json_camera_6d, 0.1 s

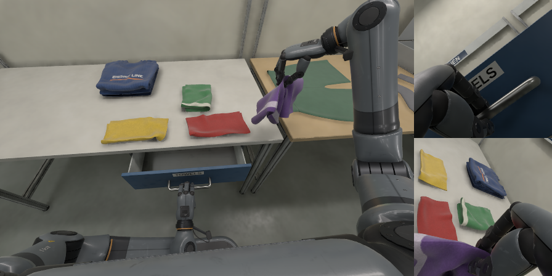R 247 -189 513, -9 56 82, -84 -49 24, 1, tips 20 31 123, 24 50 125, 6 48 125, -13 48 121. L -71 212 673, -3 -37 93, 2 93 37, 0, tips 16 -36 123, 24 -53 126, 6 -52 123, -13 -52 122. Base. Head -5 52. Camera 1365, 0 -61 -79
{"right": {"position": [0.247, -0.189, 0.513], "rotation": [-0.535, 0.671, -0.514, -0.840, -0.488, 0.237], "gripper": 0.001, "thumb": [0.020, 0.031, 0.123], "index": [0.024, 0.050, 0.125], "middle": [0.006, 0.048, 0.125], "ring": [-0.013, 0.048, 0.121]}, "left": {"position": [-0.071, 0.212, 0.673], "rotation": [0.999, -0.035, 0.023, 0.024, 0.929, 0.370], "gripper": 0.000, "thumb": [0.016, -0.036, 0.123], "index": [0.024, -0.053, 0.126], "middle": [0.006, -0.052, 0.123], "ring": [-0.013, -0.052, 0.122]}, "base": [0.000, 0.000, 0.000], "head": [-0.086, 0.909]}

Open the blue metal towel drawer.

{"right": {"position": [0.247, -0.189, 0.513], "rotation": [-0.534, 0.671, -0.514, -0.841, -0.487, 0.237], "gripper": 0.000, "thumb": [0.023, 0.071, 0.103], "index": [0.022, 0.024, 0.110], "middle": [0.006, 0.035, 0.117], "ring": [-0.012, 0.048, 0.121]}, "left": {"position": [-0.071, 0.212, 0.673], "rotation": [0.999, -0.035, 0.026, 0.023, 0.929, 0.369], "gripper": 0.000, "thumb": [0.020, -0.061, 0.112], "index": [0.022, -0.035, 0.118], "middle": [0.006, -0.047, 0.121], "ring": [-0.013, -0.047, 0.119]}, "base": [-0.005, 0.000, 0.000], "head": [-0.086, 0.908]}
